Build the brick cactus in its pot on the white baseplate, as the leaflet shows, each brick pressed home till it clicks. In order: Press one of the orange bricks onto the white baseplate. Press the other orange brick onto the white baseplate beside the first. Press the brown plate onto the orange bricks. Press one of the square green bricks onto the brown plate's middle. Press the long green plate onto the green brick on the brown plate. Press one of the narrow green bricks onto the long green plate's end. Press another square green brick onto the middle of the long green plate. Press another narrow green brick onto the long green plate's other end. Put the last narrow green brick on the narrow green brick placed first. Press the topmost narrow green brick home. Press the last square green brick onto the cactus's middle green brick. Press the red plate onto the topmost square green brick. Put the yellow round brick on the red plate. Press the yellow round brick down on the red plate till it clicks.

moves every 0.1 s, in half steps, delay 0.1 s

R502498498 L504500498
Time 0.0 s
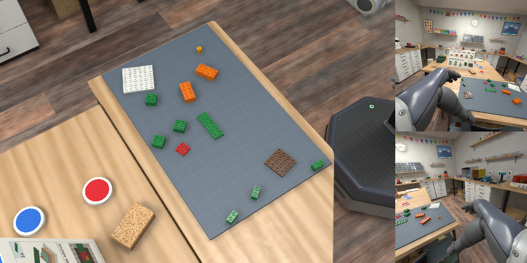C558 R558727535458568440409472531096t515488623i521606624m504606625r487607622l472604602e638766538 L615708413427564522551530580096t515512623i521394624m504394625r487393622l472396602e656726484

B504499504
B513498513
L498500498 B525497526
B537496539
B547495548
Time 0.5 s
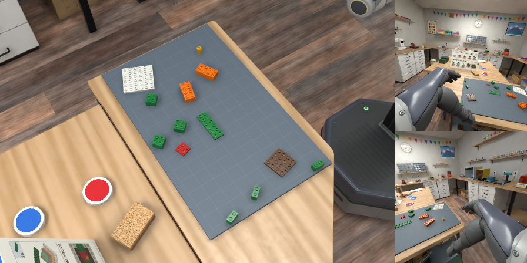C558 R547727522463568437407472525096t515488623i521606624m504606625r487607622l472604602e625766529 L613708404425564517545531584096t515512623i521394624m504394625r487393622l472396602e648726477

R495502493 B553494554
B555494556
B554494556
R508496501 L508498501 B550495551
B542496544
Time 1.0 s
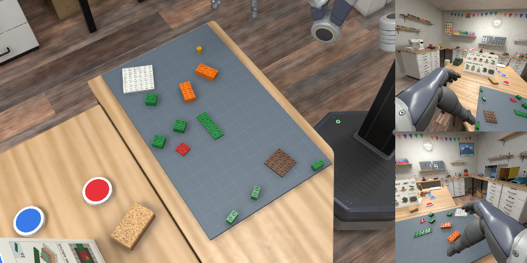C558 R516727476477568431404472505096t515488623i521606624m504606625r487607622l472604602e593766501 L605708374424564501527530591096t515512623i521394624m504394625r487393622l472396602e625726454

B532497534
B520497522
B508498509
hold
hold
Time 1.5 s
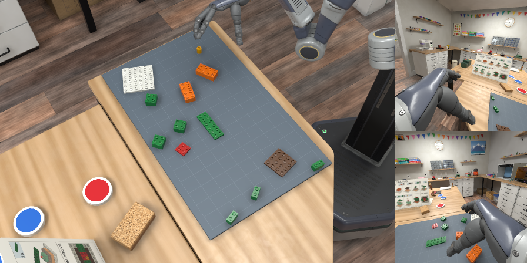C558 R509727460482568429404472498096t515488623i521606624m504606625r487607622l472604602e584766490 L605708365423564496521530593096t515512623i521394624m504394625r487393622l472396602e619726446

hold
hold
hold
hold
hold
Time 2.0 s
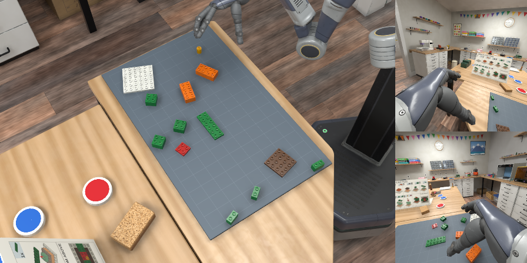C558 R509727460482568429404472498096t515488623i521606624m504606625r487607622l472604602e584766490 L605708364424564496521530593096t515512623i521394624m504394625r487393622l472396602e619726446

hold
R504498500m500499500
Ri498500500m500485500r500492501l500499501 L502500498
Ri496500500m500453485r500462496l502480507
Ri495500500m501446465r502438471l505448498
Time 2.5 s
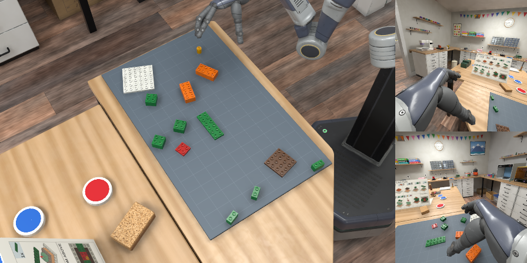C558 R509727460482568429404472498091t515488623i519605624m504583623r487591623l472598605e584766490 L605708365424564496521530593096t515512623i521394624m504394625r487393622l472396602e619726446

Rm502461454r502449450l507439471
Ri498500500m502484466r503477452l505461452
Rl502488465
Rr500500492l500501484
Rr500500498l501500497
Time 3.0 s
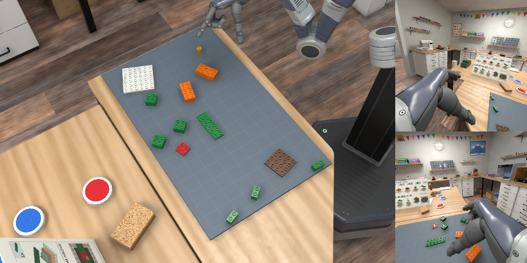C558 R509727460482568429404472498072t515488623i515605624m506544575r490540567l479538563e584766490 L605708365424564496521530593096t515512623i521394624m504394625r487393622l472396602e619726446

R502502500t500508501i500492501l500501497
R500506504500504498500t500512501i500489501
R497514506502508496500t500510501i500492501
R497522508503512494500t500506500i500494500
R495528509503516492500i500495501m500500499
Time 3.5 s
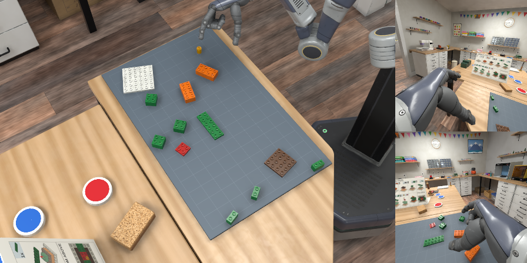C558 R508731461480569431403475503054t515500624i515594625m506543575r490540566l478539560e586767488 L605708365424564496521530593096t515512623i521394624m504394625r487393622l472396602e619726446

R493536509503518490500t500510501i500488501m500500498r500500498l501500498
R493542509503520490500t500502500i500499500m499500500r500499500l501500500
R493544511503522490500m500500501r500500501
R493544511503522488500m500500501r500500501l500500501
R493544511501522488500
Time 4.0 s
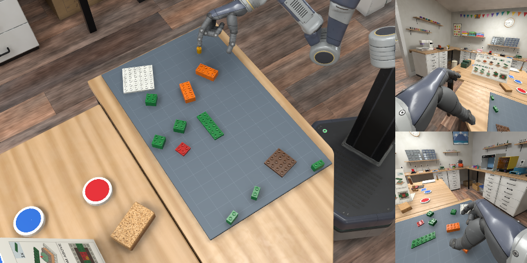C558 R505742464475574437403484521049t515503624i515590626m506543574r490540566l479539560e594768484 L605708365424564496521530593096t515512623i521394624m504394625r487393622l472396602e619726446

R493544511501520490500
R493544511501520490500
R491544511501522488500
R491546511501522488500
R493546511501520490500
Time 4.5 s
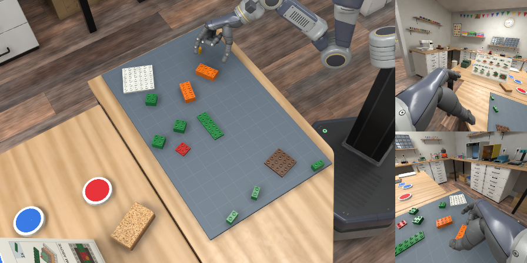C558 R502755468471577443408495540049t515503624i515591625m506543574r490540566l479539560e601768482 L605708365424564496521530593096t515512623i521394624m504394625r487393622l472396602e619726446

R493542509499518492500
R495534507499514494500
R497528506501508494500
R499518506500504496500
R500510504500502500500
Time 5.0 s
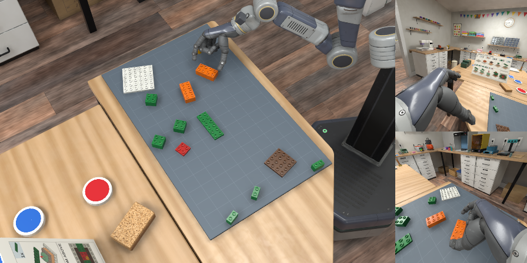C558 R500765470470579446413500549049t515503624i515591625m506543574r490540566l479539560e604768481 L605708365424564496521530593096t515512623i521394624m504394625r487393622l472396602e619726446

R502504502
hold
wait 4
R504496500
hold
R504498500
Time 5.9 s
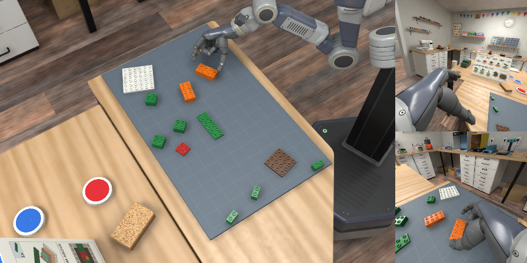C558 R500765470469579447413500550049t515503624i515591625m506543574r490540566l479539560e605768480 L605708365424564496521530593096t515512623i521394624m504394625r487393622l472396602e619726446

hold
hold
R502506498
R500516498
R500522498
R502526498
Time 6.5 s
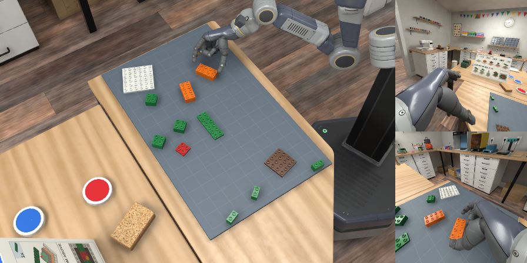C558 R500768469469579446413500550049t515503624i515591625m506543574r490540566l479539560e607768480 L605708365424564496521530593096t515512623i521394624m504394625r487393622l472396602e619726446

R502522498
R502514500t500505500i500496500
R502508500i500495500
R502504500t500505500i500495500
Rt500505500i500495500
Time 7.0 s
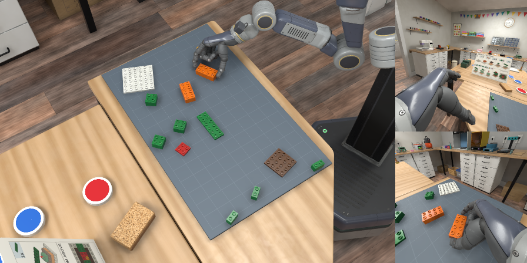C558 R500773469469579446413500550043t515507624i515586625m506543574r490540566l479539560e609767479 L605708365424564496521530593096t515512623i521394624m504394625r487393622l472396602e619726446

R504500500i500495500
Rt499500500i500499500
Rt500511500i501488500m500500498r500500499l500500499
Rt501523497i502477497m500500497r500500497l500500497
Rt501531495i502469494m500500497l501500497
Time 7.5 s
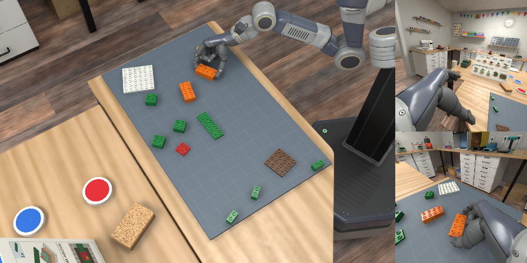C558 R500773469469579447413500550038t516510624i516583626m506543573r490540565l479539558e610767479 L605708365424564496521530593096t515512623i521394624m504394625r487393622l472396602e619726446

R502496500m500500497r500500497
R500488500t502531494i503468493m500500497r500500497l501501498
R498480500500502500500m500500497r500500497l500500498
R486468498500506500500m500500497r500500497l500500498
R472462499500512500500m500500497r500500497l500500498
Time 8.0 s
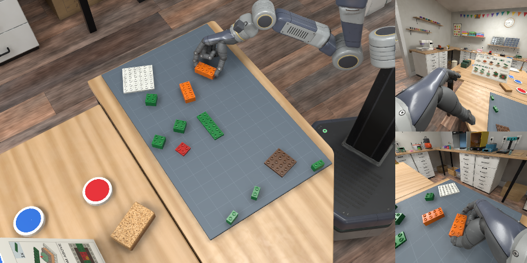C558 R498769469468579447414500552037t515511625i516583626m506544568r490540560l479539555e606768480 L605708365424564496521530593096t515512623i521394624m504394625r487393622l472396602e619726446

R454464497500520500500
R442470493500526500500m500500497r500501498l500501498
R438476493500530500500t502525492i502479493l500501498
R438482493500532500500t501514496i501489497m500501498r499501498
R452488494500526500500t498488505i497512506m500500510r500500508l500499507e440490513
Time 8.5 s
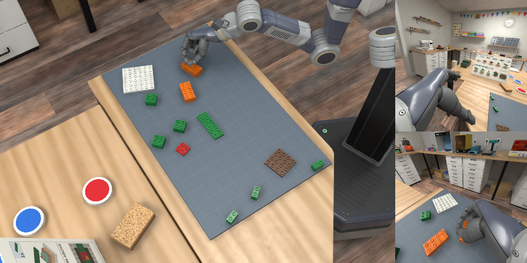C558 R482762468457579456429501571000t517541619i518552620m506544564r490541557l478541552e587767485 L605708365424564496521530593096t515512623i521394624m504394625r487393622l472396602e619726446

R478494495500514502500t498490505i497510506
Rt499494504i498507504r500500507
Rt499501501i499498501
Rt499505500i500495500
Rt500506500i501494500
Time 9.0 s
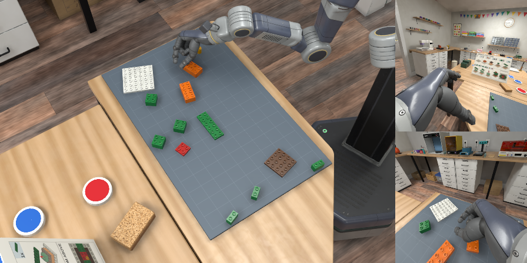C558 R479761467454579459434500575001t515535624i516558626m506544574r490540566l478540559e583766486 L605708365423564496520530593096t515512623i521394624m504394625r487393622l472396602e619726446

Ri501494500
Rt500504500i501494500
R506498503t500493500i499505500
R513498508500496500500t500484500i498519500
R522498515500492500500t500477500i498524500
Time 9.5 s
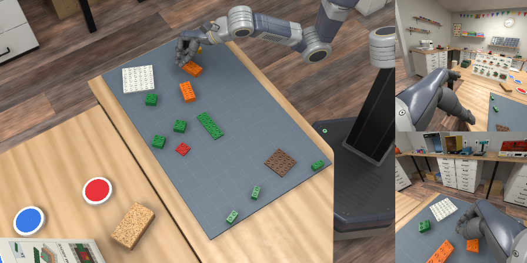C558 R480761468454579459433500574004t515532624i516559627m506544574r490540566l478540559e584767486 L605708365424564496521530593096t515512623i521394624m504394625r487393622l472396602e619726446

R533500524500486500500t500474500i500528498
R539506529500484500500t500478500i500523499
R531512524500488500500i500514499
R521516513500492500500
R509512505
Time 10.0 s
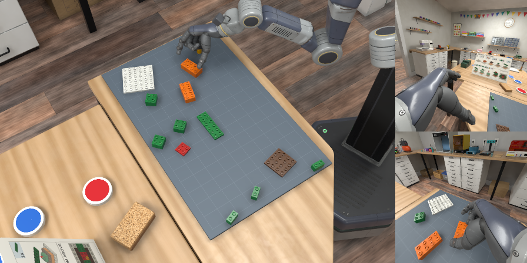C558 R488764474459579454425500566049t515503625i515591625m506544574r490540566l478540559e594768484 L605708365424564496521530593096t515512623i521394624m504394625r487393622l472396602e619726446

R504506502
hold
R502500500
hold
hold
R504506500
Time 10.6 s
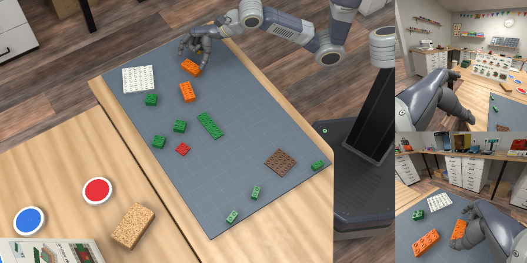C558 R488765474460579454425500566050t515502625i515591625m506544574r490540566l478540559e595768484 L605708365424564496521530593096t515512623i521394624m504394625r487393622l472396602e619726446

R504514500
R504522500
R504526500
R504522500
R502514500t500503500i500496500
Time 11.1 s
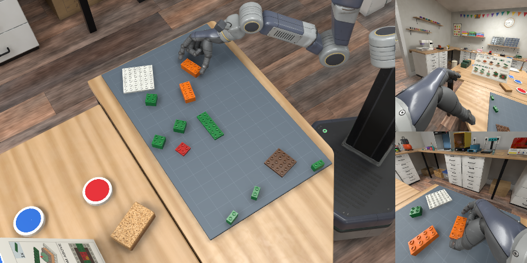C558 R488771474460579454425500566050t515502625i515591625m506544574r490540566l478540559e599768483 L605708365424564496521530593096t515512623i521394624m504394625r487393622l472396602e619726446

R502508500t500504500i500495500
R502504500t500504500i500495500
Rt500504500i500495500
R504500500t500504500i500495500
Ri500495500
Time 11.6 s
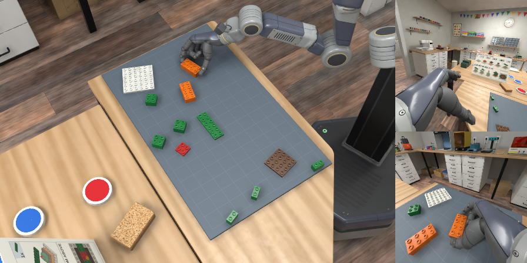C558 R488773474460579454425500566041t515507625i515584625m506544574r490540566l478540559e600768483 L605708365424564496521530593096t515512623i521394624m504394625r487393622l472396602e619726446

Rt500504500i500495500
R502498500t500515499i501484499m500500497r500500498l501500498
Rt501527496i502473495r500500497
R502496500t502530495i503470494m500500497r500500497l501500497
R498490500t502532494i504468493m500500497r500500497
R490484497500504502500m500500497r500500497l500500498
R479480493500510500500m500500497r500500497l500500498
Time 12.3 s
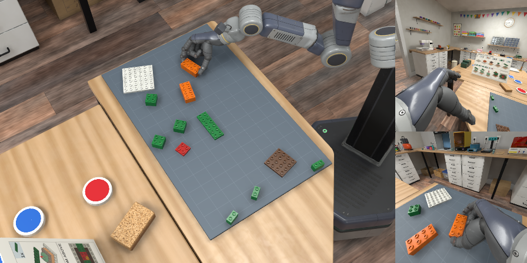C558 R487772474459579454425500566038t515510624i515582625m506544570r490540562l479540556e598768483 L605708365424564496521530593096t515512623i521394624m504394625r487393622l472396602e619726446

R465480492500516500500m500500497r500500497l500501498
R451480488500522500500
R443482485500528500500m500500497r500501497l500501498
R439482485500532500500
R438486483500532500500
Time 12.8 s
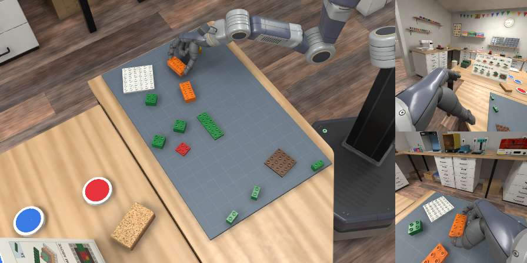C558 R474767471451579463440500580038t515510624i516582625m506544565r490541558l479541553e580766486 L605708365424564496521530593096t515512623i521394624m504394625r487393622l472396602e619726446

R438488483500532502500t503531494m500501498r499501499l500501499e416472496
R437490485500534502500
R437492487500534500500
R438496483500532500500r500502499l500500499
R444498483500530500500
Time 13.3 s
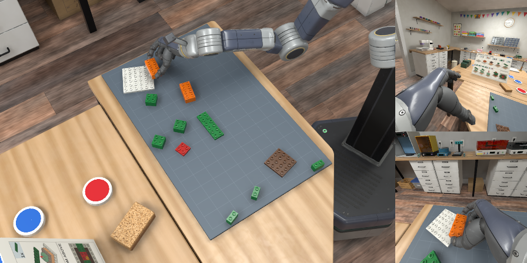C558 R456765467442579480467500595038t515510624i516582625m506545563r490542556l478542551e557756481 L605708365424564496520530593096t515512623i521394624m504394625r487393622l472396602e619726446

R451502486500526500500
R463506492500518502500
R473510493500512502500
R482510496500508500500
R490510497
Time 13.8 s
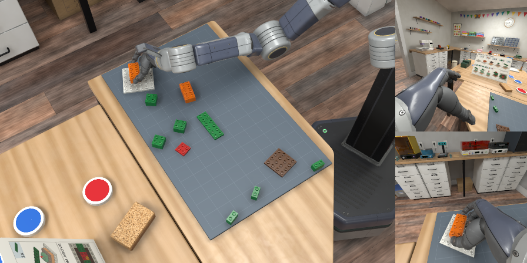C558 R444767464439579491486500599038t515510624i516582625m506545563r490543556l478542551e547748475 L605708365424564496521530593096t515512623i521394624m504394625r487393622l472396602e619726446

R498508498
R502504500
hold
R502500500
hold
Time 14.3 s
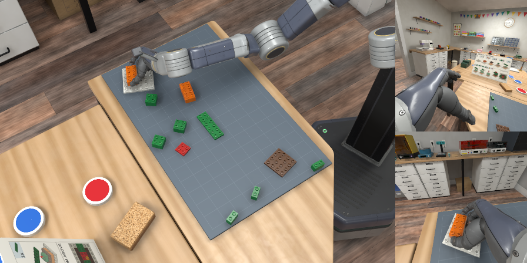C558 R442769464439579492487500599038t515510624i516582625m506545563r490543556l478542551e547747474 L605708365424564496521530593096t515512623i521394624m504394625r487393622l472396602e619726446

hold
R504496500
Rt504531494
hold
R504498502498504500500
R504500502
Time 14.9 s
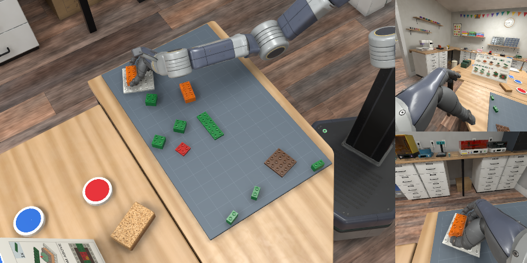C558 R443769464439579492487500599038t517510624i516582625m506545563r490543556l478542551e546747474 L605708365424564496521530593096t515512623i521394624m504394625r487393622l472396602e619726446

hold
R502500500
R502502500
R504502500
R504504500t501531494
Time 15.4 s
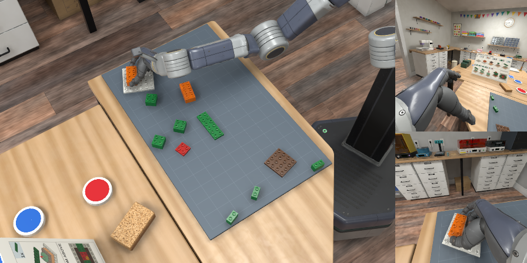C558 R443770464439579492488501599038t517510624i516582625m506545563r490543556l478542551e547747474 L605708365424564496521530593096t515512623i521394624m504394625r487393622l472396602e619726446

hold
R502502500
hold
hold
R504506500
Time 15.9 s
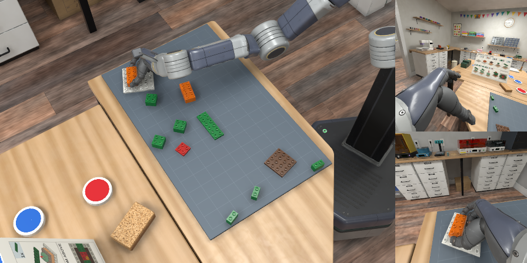C558 R443770464439579492488501599038t517510624i516582626m506545563r490543556l478542551e547747474 L605708365423564496520530593096t515512623i521394624m504394625r487393622l472396602e620726446

R504512500500502500500
R504518500
R504524500
R504528500
R504532502
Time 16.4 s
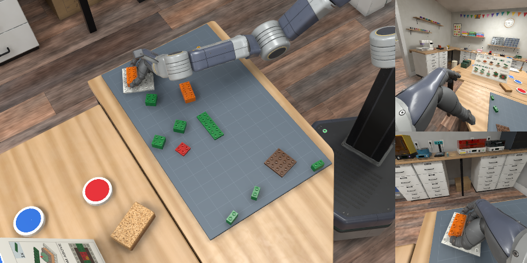C558 R443771464437578492488500599038t518510624i517582626m506545563r490543556l478542551e547748474 L606708365423564496520530593096t515512623i521394624m504394625r487393622l472396602e620726446

R504532502
hold
hold
hold
R502518502t499536492i501463490
R504510502t499529495i501471494
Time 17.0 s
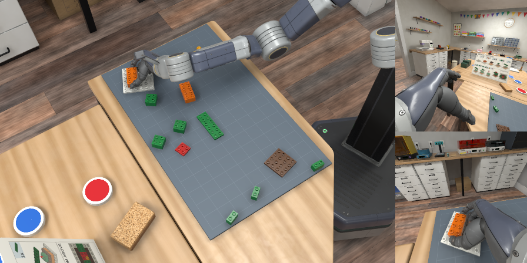C558 R443772464437577492488500599038t519510624i518582626m506545563r490543556l478542551e547748474 L606708364423564496520530593096t515512623i521394624m504394625r487393622l472396602e620726446

R504502500t500510499i500490499
R504496500t501499500i501501500
Rt501498500i501502500
Rt501497500i501503500
Rt501496500i500503500
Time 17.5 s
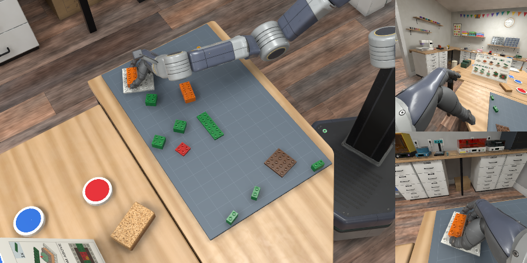C558 R443772464439579492489501599042t518507624i518585626m506545563r490543556l478542551e547748474 L605708365424564496521530593096t515512623i521394624m504394625r487393622l472396602e619726446

R504494500t499493500i499507500m500499505r500498504l501498504
R506486501t497495500i497505500m500498507r500499503l500499503
R512476499t497498500m500498507r500498506l501498506
R529470493500496502500m500500506r500499504l500499503
R546466485500494502500t499501500m500501504r500500504l500500503
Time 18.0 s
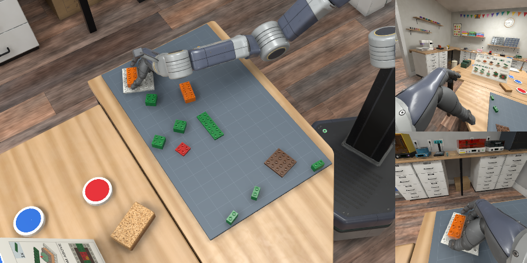C558 R445768464439579492489501599051t516501624i515591626m506542570r490541561l478539556e549749474 L605708365424564496521530593096t515512623i521394624m504394625r487393622l472396602e619726446

R565468481500492502500t499501500m500501503r500500502l500500502e533528514
R577472475500490504500r500500502
R584480474500488504500r500500502l501500502
R586484472500488504500r500500502
R586490472499488506500r500499501
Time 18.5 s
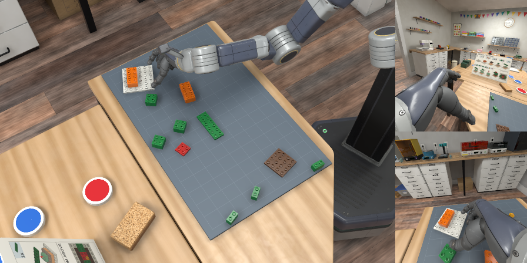C558 R464761458437577486479501598050t515502624i515591625m506544574r490541565l479539559e561758477 L605708365424564496521530593096t515512623i521394624m504394625r487393622l472396602e619726446

R586498472500488504500r500499501
R575504477500490504500
R563510481500492504500
R544516485500494502500
R527518491
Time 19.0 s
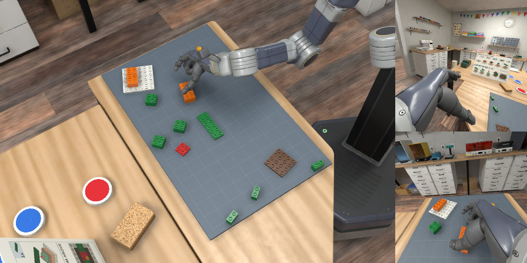C558 R483762451436574480470500595050t515502624i515591625m506544574r490540566l479539559e576765479 L605708365424564496521530593096t515512623i521394624m504394625r487393622l472396602e620726446

R513514495
R506506499
R502502500
hold
hold
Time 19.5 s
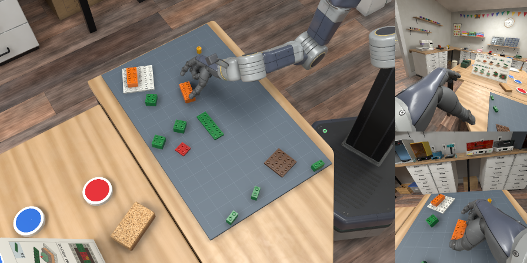C558 R485765450436574479470500595050t515502624i515591625m506544574r490540566l479539559e578765480 L605708365424564496521530593096t515512623i521394624m504394625r487393622l472396602e620726446

hold
R502506500500498500500
R502514500
R502522502
R502526500
R504522500
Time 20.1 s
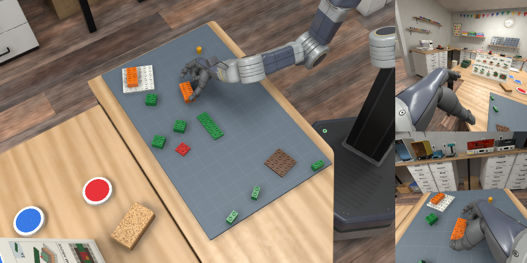C558 R485769450436574479469500595050t515502624i515591625m506544574r490540566l479539559e581766480 L605708365424564496521530593096t515512623i521394624m504394625r487393622l472396602e620726446

R504514500t500505500i500496500
R502508500t500506500i500495500
R502504500t500506500
Rt500505500i500495500
Rt500505500i500495500
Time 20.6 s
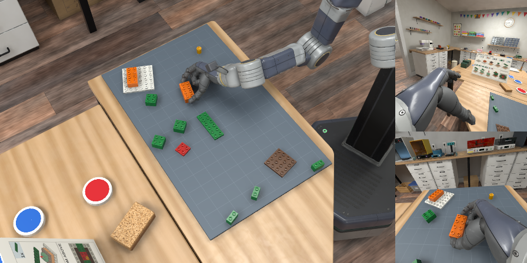C558 R485773450436574479469500595042t515508624i515586625m506544574r490540566l479539559e582766481 L605708365424564496521530593096t515512623i521394624m504394625r487393622l472396602e620726446

Rt500499500i499500500
Rt500511500i500490500m500500499r500500499l500500499
Rt501523498i502478498m500500497r500500497l500500497
Rt502532494i503469494
Rm500500497r500500497l501500497
R500492502t502531494i503469494m500500497r500500497
R493484505m500500497r500500497l501501498
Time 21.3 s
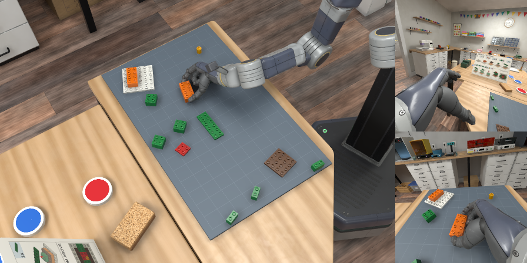C558 R485773450436574479469500595037t515511624i515583626m506544570r490540562l479540556e582766480 L605708365424564496521530593096t515512623i521394624m504394625r487393622l472396602e620726446

R478476512500502500500m500500497r500500497l500500498e470492500
R464474518500506500500e456488499
R447476524500510500500m500500497r500501497l500500498
R432478530500512500500
R424480533500512500500m500500497l500501498
